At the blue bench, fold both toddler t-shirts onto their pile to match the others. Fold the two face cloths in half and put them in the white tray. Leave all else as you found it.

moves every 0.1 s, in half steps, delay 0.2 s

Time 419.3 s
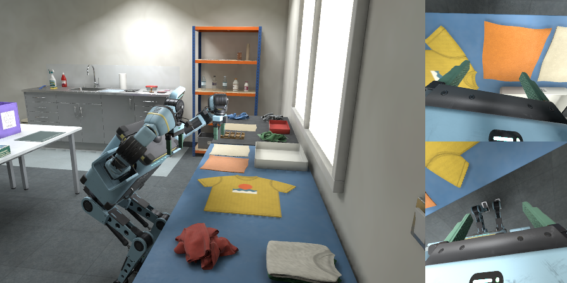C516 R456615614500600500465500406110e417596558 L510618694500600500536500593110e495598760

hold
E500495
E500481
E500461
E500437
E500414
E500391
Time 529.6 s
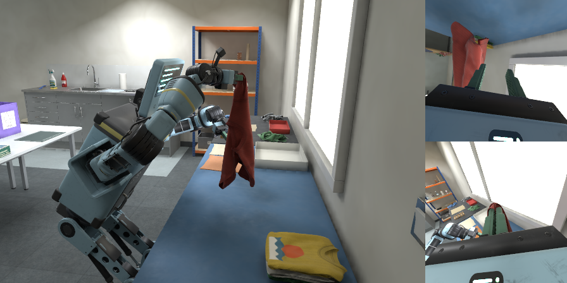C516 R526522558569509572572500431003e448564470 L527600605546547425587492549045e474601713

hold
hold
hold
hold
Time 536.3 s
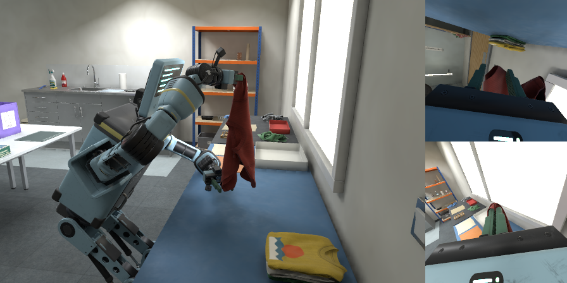C516 R526522558569509572572500431003e448564470 L514635550537517409593500538045e488645675

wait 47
L500500500500500500490
L500500500500500500490
hold
hold
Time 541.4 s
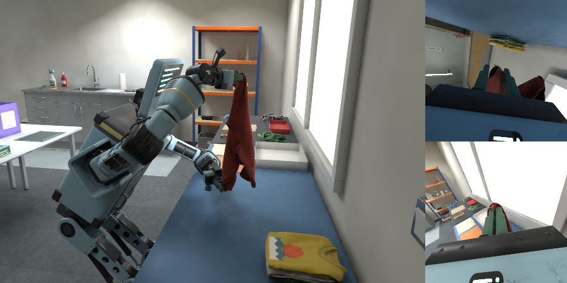C516 R526522558569509572572500431003e448564470 L514635550537517409593500538027e488645675

L500500500500500500491
hold
L500500500500500500503
hold
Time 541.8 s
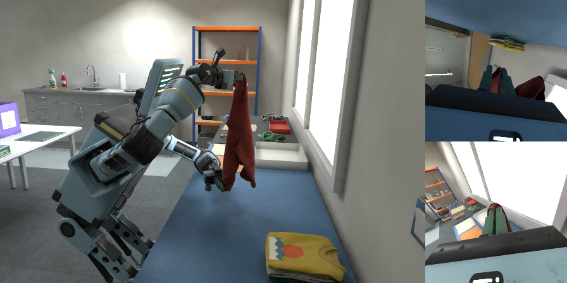C516 R526522558569509572572500431003e448564470 L514635550537517409593500538018e488645675

L500500500500500500490
L500500500500500500490
hold
hold
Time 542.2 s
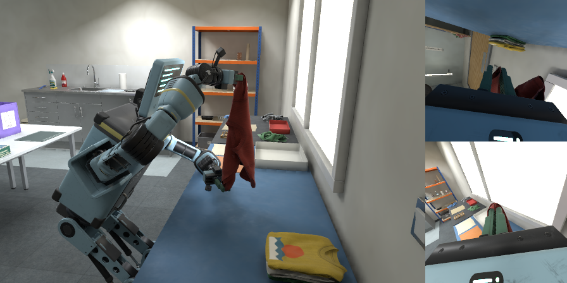C516 R526522558569509572572500431003e448564470 L514635550537517409593500538017e488645675

L500500500500500500495
L500500500500500500495
hold
hold
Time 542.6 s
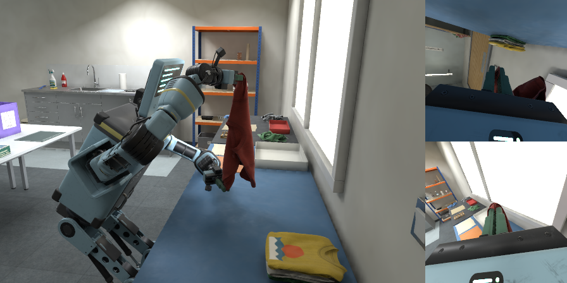C516 R526522558569509572572500431003e448564470 L514635550537517409593500538008e488645675

hold
hold
hold
hold
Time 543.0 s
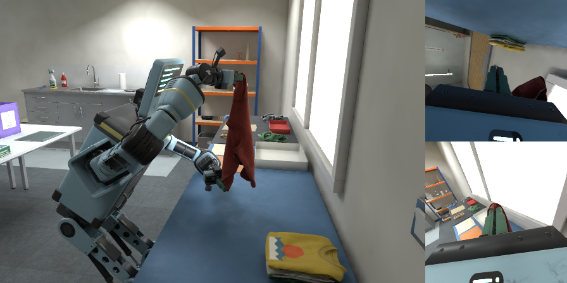C516 R526522558569509572572500431003e448564470 L514635550537517409593500538003e488645675

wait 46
R500508488500502500500 L505490517506498497500
R499516472500506500500e493518481 L511478539513494492500
R496522458500508500500e491530473 L518466556518492487500
R497528450500510500500 L522460565521492484500
R499532447500512500500 L523456569523490482500
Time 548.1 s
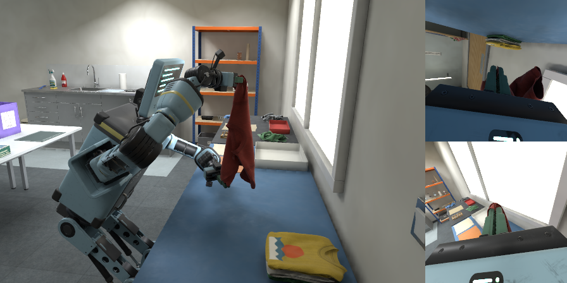C516 R525524555570509571571500430003e447566468 L515633554540520410592495540003e489641678

R497532450500512500500 L522456567523490482500e504424544
R498530454500512500500 L521456561525490481500
R498530458500510500500 L520456557525490481500
R497532462500510502500 L520458553523490482500
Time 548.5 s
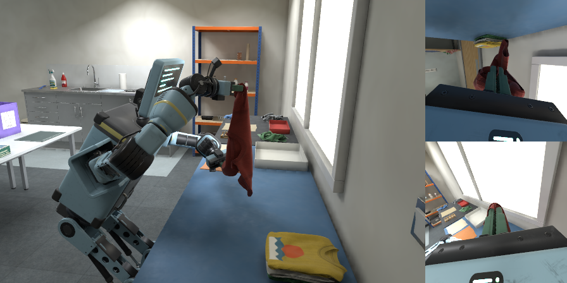C516 R525531544576509564565500424003e442572461 L520624569549529418587476544003e490626689

R498532464500508502500 L519458547523492482500
R496532468498504502500 L518456542525498479500
R497532470496500503500 L517456540524502475500
R497534472495498505500e479512485 L517460540522504476500
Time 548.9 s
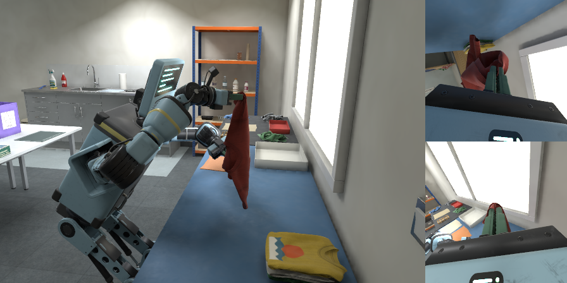C516 R524537535580509559559500419003e436577456 L524615581559535428579456543003e490614696

R495532474497496505500 L515460538522506476500
R493530475497496505500 L515460538522504476500
R495532472497498505500 L517460536522504476500
R497534474497498505500 L516460534522504478500
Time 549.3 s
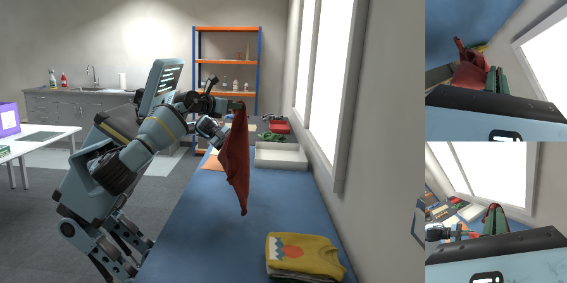C516 R523545528579513560560500420003e432580452 L528604590564536432568433529003e486604701

R496534476497496505500 L516460532522504478500
R496534478497496505500 L513460528522504476500
R496532480497496505500 L513458526522504476500
R497534484495498505500e491510496 L512456524524506475500e488470510
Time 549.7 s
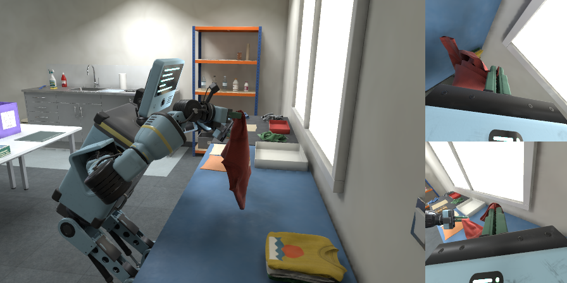C516 R522552523578517561562500421003e428585450 L531597597568535436557420516003e483598705

R498536486495498505500e487510494 L512456520524506475500e490470510
R498536488497498505500 L511454516522504476500
R498538490497498507500 L510452512522504476500
R499540496497496507500 L507448507522504476500
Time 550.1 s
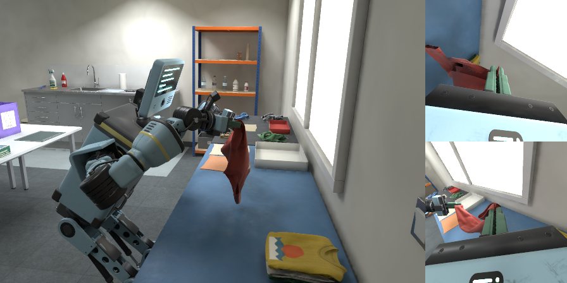C516 R522560519576522562563499423003e425588448 L534587602572533439541409499003e480593708

R500540500497496505500 L507444503520504476500
R500542502495496505500 L505442495518506476500
R501544506495496505500 L504438489518508474500
R502546512495496505500 L501434484518508474500
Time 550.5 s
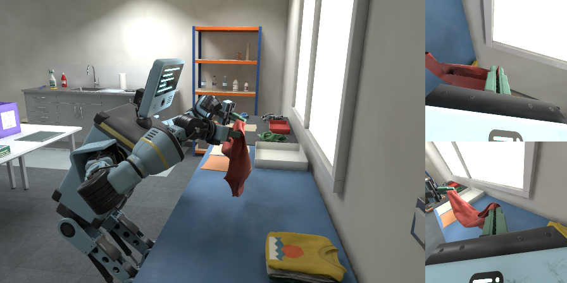C516 R522569518573527563565500424003e424591447 L536574604576528442521404480003e480588706

R503548516495496507500 L500430480516508475500e508464476
R504550520495496507500 L499428474516508475500e508460474
R504550522493496505500 L499426470516508475500
R505550526493496505500e509500504 L498424464516508475500
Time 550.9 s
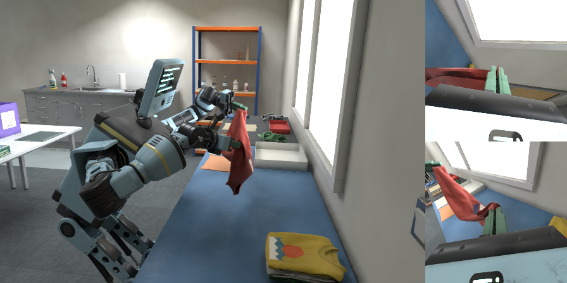C516 R522580521569533564568500427003e424594447 L537559600577521440501406467003e482581702

R505554530495496507500 L497420460516508475500
R506554533495498505500 L494418456518508474500
R508554533495498505500 L494420454516506477500
R505542528497496505500 L495436462513504481500e516474452
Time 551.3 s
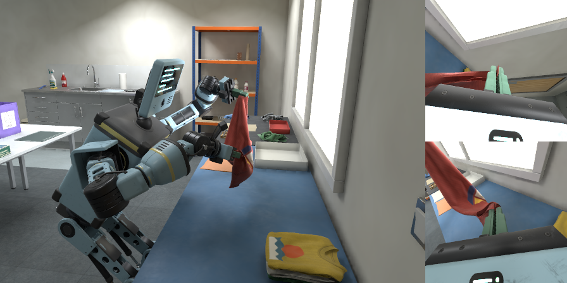C516 R523591527566539564570500428003e427595447 L536542591577514438481412456004e484573694

R504528520 L495456472508504486500
R502516510498500502500 L499480486503502493500
hold
hold
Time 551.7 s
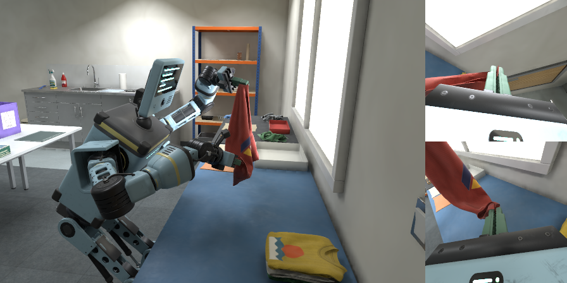C516 R524600532564542565571500430003e430596449 L535530584576511436469420449004e487566684

R500498500
L500500500
hold
R500500500500500500504
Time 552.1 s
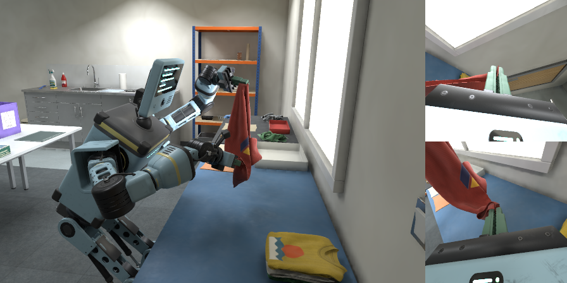C516 R524600532564542564571500430003e431596449 L535530584576510436468420450004e487565684

R501508508
R503518518498500500506
R504526522496500503500
R504526520495500505526
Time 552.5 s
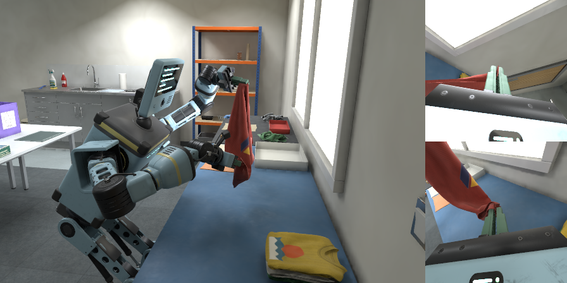C516 R524601534564543564571500430010e431596449 L535530584576510436468420450004e487566684

R500520510
R494510501496500503521
R486504490500498502500
R479498485502498498500
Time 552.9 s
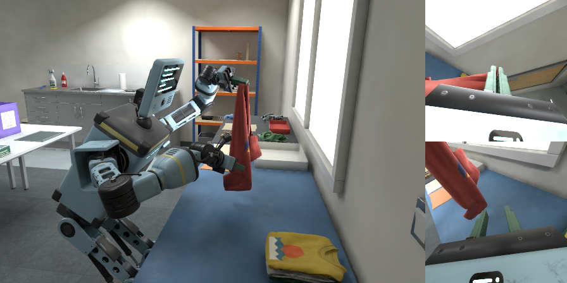C516 R524606537562546563571500430044e434596450 L535530584576510436468420450004e487566684

R476494482503498495500
R476492482505496495500
R476490480506496497500
R476486480506496497503
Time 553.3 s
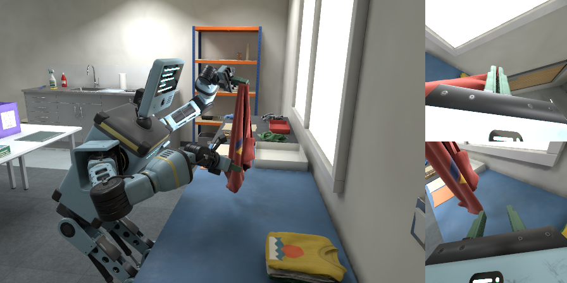C516 R520605534562544565572500431046e430597448 L535530584576510436468420450004e487566684

R478484480505496495500
R480482479503496495500
R483484483504498497500
R488488490504498497500
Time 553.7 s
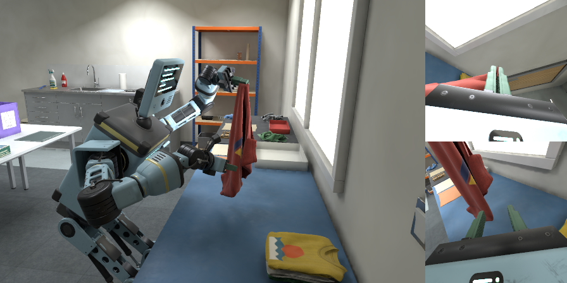C516 R515602529562539568574500433049e422599446 L535530584576510436468420450004e487566684

R495494495
hold
R500500498
hold
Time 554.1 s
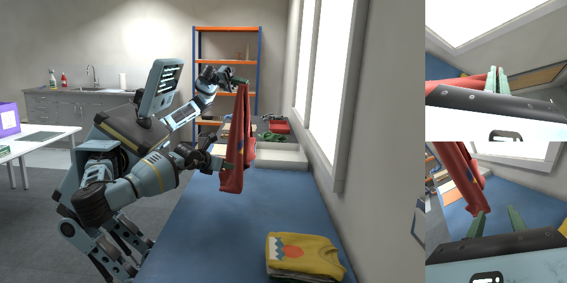C516 R513600527562537570575500434049e418600444 L535530584576510436468420450004e487566684

R500500500
hold
hold
hold
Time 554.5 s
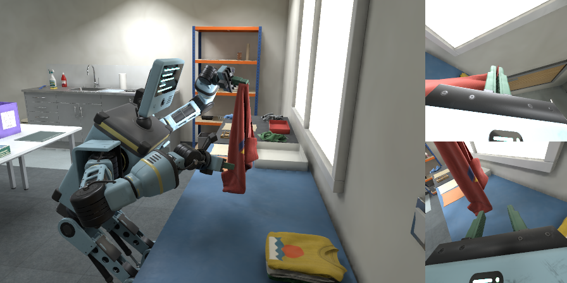C516 R513600527561537570575500434049e418600444 L535530584576510436468420450004e487566684

hold
hold
hold
hold
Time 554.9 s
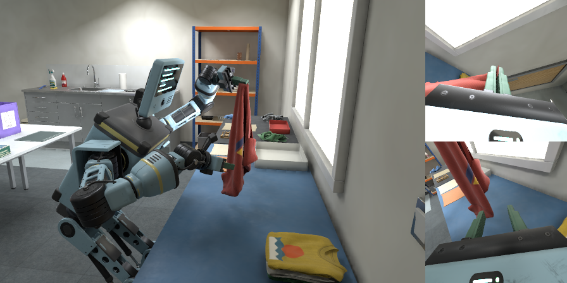C516 R513600527561537570575500434049e418600444 L535530584576510436468420450004e487566684

hold
hold
hold
hold
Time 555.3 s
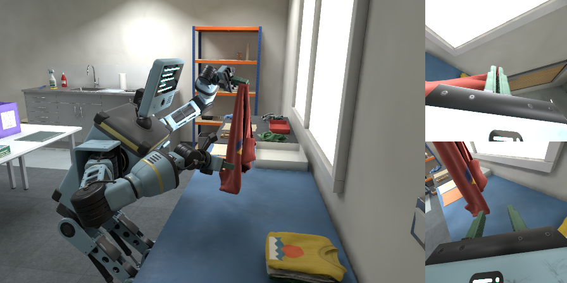C516 R513600527561537570575500434049e418600444 L535530584576510436468420450004e487566684

hold
hold
hold
hold
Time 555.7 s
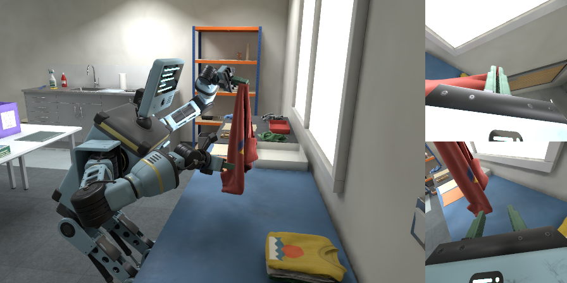C516 R513600527561537570575500434049e418600444 L535530584576510436468420450004e487566684

hold
hold
hold
hold
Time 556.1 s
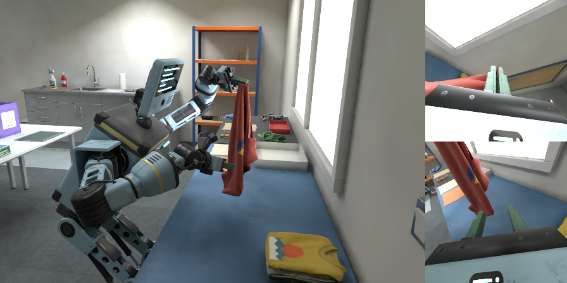C516 R513600527561537570575500434049e418600444 L535530584576510436468420450004e487566684

hold
hold
hold
hold
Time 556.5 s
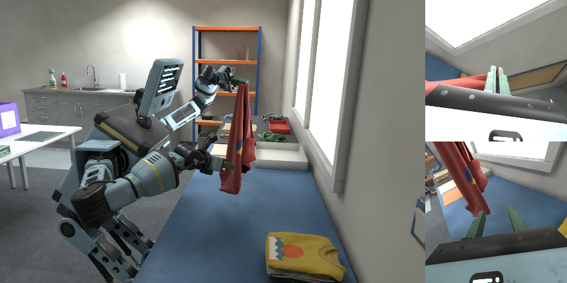C516 R513600527561537570575500434049e418600444 L535530584576510436468420450004e487566684

hold
hold
hold
hold
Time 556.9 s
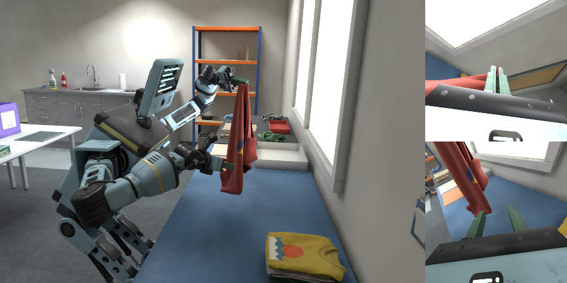C516 R513600527561537570575500434049e418600444 L535530584576510436468420450004e487566684

hold
hold
hold
hold
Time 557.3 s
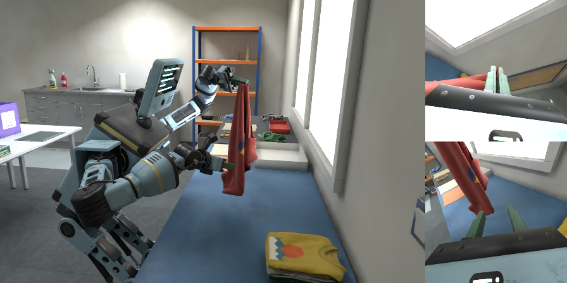C516 R513600527561537570575500434049e418600444 L535530584576510436468420450004e487566684

hold
hold
hold
hold
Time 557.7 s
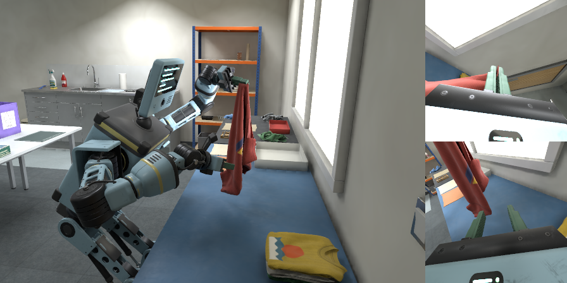C516 R513600527561537570575500434049e418600444 L535530584576510436468420450004e487566684

hold
hold
hold
hold
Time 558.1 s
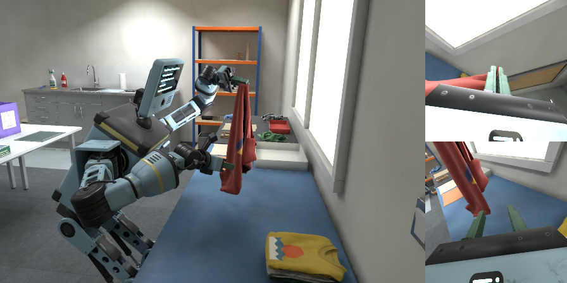C516 R513600527561537570575500434049e418600444 L535530584576510436468420450004e487566684

hold
hold
hold
hold
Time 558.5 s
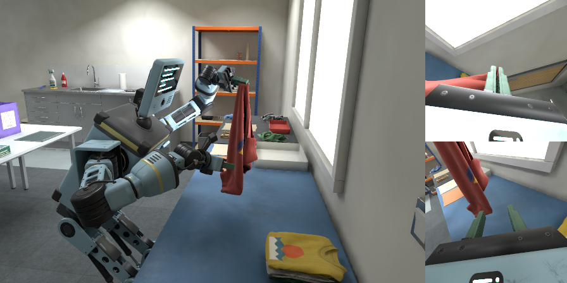C516 R513600527561537570575500434049e418600444 L535530584576510436468420450004e487566684

hold
hold
hold
hold
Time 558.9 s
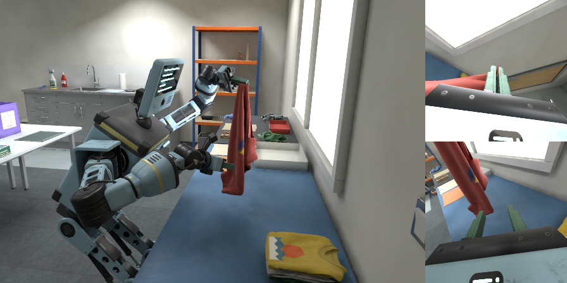C516 R513600527561537570575500434049e418600444 L535530584576510436468420450004e487566684

hold
hold
hold
hold
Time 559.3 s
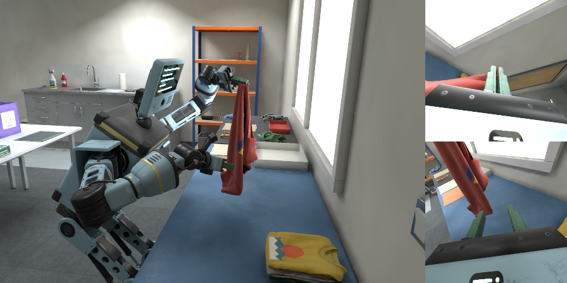C516 R513600527561537570575500434049e418600444 L535530584576510436468420450004e487566684

hold
hold
hold
hold
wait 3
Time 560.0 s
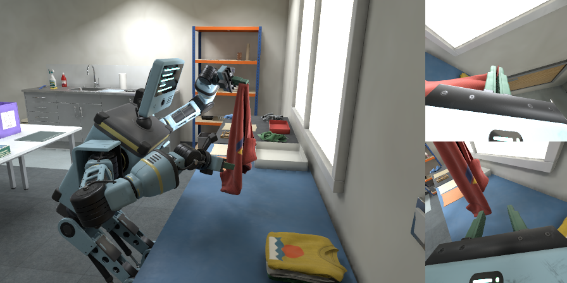C516 R513600527561537570575500434049e418600444 L535530584576510436468420450004e487566684

hold
hold
hold
hold
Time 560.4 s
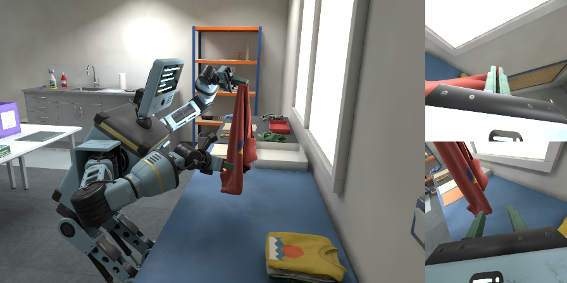C516 R513600527561537570575500434049e418600444 L535530584576510436468420450004e487566684

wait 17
R502500500500498500500 L498500498500506500500
R502502500 L496502499500512500500
R504504499502496498500 L496504499500516500500
R506504497504494497500 L495504497500522500500
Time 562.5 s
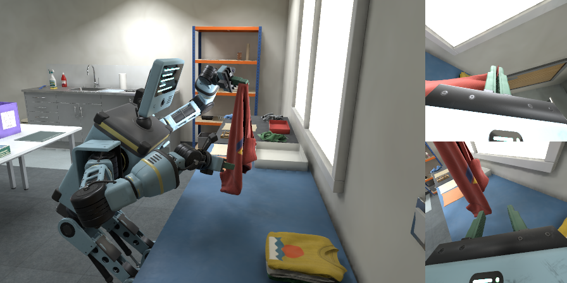C516 R513600527561537570575500434049e418600445 L535530583575510435467420450004e487566684

R508504497504492497500 L495504495500524500500
R508504499504492497500 L493502495500522498500
R506504499502494498500 L491504496500522498500
R506504499502494498497 L491504496500524500500
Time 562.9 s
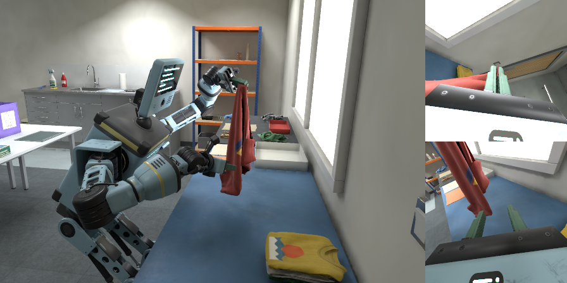C516 R514601526558535574579500438049e419601445 L534531583563510423459420456004e488570687

R506504499504492499497 L491506497500524500500
R506504499504492499500 L491504496500522500500
R504504499504494497500e507500503 L491504496500522500500
R504504499502494498500 L489504494500524500500
